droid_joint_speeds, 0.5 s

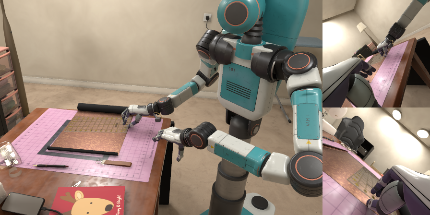R joints -43 29 11 124 -47 -46 88, 305 -455 779, 43 -35 -83, 64 -53 56, 11, tips 16 29 124, 20 54 121, 4 56 121, -12 53 118, -27 54 107. L joints 54 38 -83 122 61 -34 -9, 330 -88 854, 2 -34 -94, -7 94 -34, 93, tips 15 9 122, 21 -103 119, 4 -105 123, -13 -106 119, -28 -102 98. Torso joints 402. Camera 926 581 1478, -56 -69 -45, -79 62 4

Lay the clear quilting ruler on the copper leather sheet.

[-0.04, 0.23, 0.03, 0.11, 0.53, -0.20, -0.21, 0.73, -0.003, -0.015, -0.003, -0.001, 0.032, 0.005, 0.000, 0.025, 0.006, 0.000, 0.024, 0.001, -0.004, 0.029, 0.002, 0.00, 0.00, 0.00, 0.00, 0.00, 0.00, 0.00, 0.00, 0.000, 0.000, 0.000, 0.000, 0.000, 0.000, 0.000, 0.000, 0.000, 0.000, 0.000, 0.000, 0.000, 0.000, 0.000, 0.000]
